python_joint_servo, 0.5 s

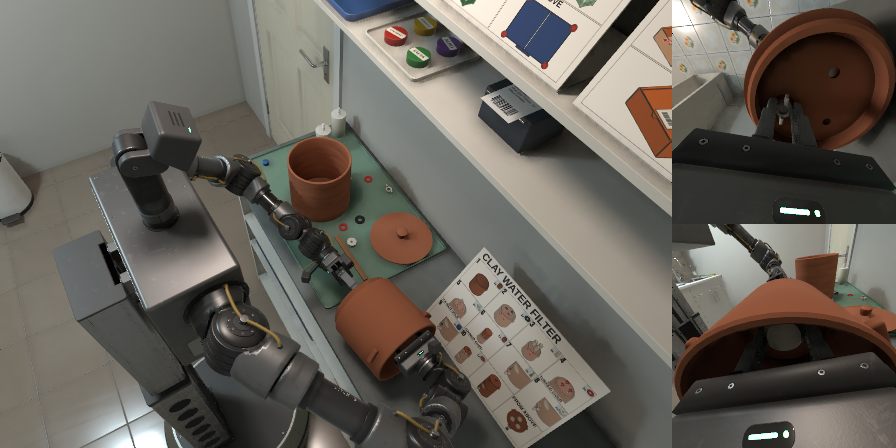R joints 67 62 -116 86 13 68 -131, 436 -287 152, -9 99 -8, 99 10 11, 51. L joints 41 16 -88 91 5 15 116, 423 -160 142, 9 -99 7, 31 -4 -95, 21. Torso joints 853. Base. Camera 33 -644 1317, 32 49 -81, 85 -53 1
right.servo_j([1.164, 1.082, -2.020, 1.508, 0.219, 1.180, -2.287])
right.gripper.move(0.051)
left.servo_j([0.722, 0.285, -1.538, 1.590, 0.088, 0.256, 2.016])
left.gripper.move(0.021)
torso.move(0.853)
base.move(0.000, 0.000, 0.000)

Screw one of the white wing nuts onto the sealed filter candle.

right.servo_j([1.027, 1.108, -1.753, 1.519, -0.083, 1.178, -1.335])
right.gripper.move(0.041)
left.servo_j([0.852, 0.270, -1.768, 1.570, 0.312, 0.254, 1.041])
left.gripper.move(0.000)
